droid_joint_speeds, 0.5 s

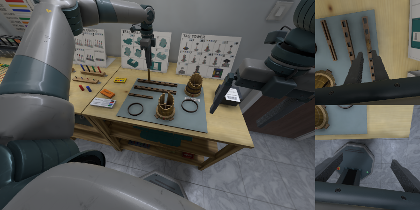R joints 108 35 -75 130 -62 99 -81, 400 -130 244, 0 0 -100, 0 -100 0, 128. L joints 117 35 -124 72 117 -80 128, 717 327 159, -1 -1 -100, 99 17 -1, 22. Torso joints 599. Base. Camera 128 30 521, 60 24 -76, 37 -93 0

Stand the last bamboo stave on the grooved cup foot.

[0.00, 0.00, 0.00, 0.00, 0.00, 0.00, 0.00, 0.00, 0.00, 0.00, 0.00, -0.01, 0.00, 0.00, 0.00, 0.82, 0.000, 0.000, 0.000, 0.000]
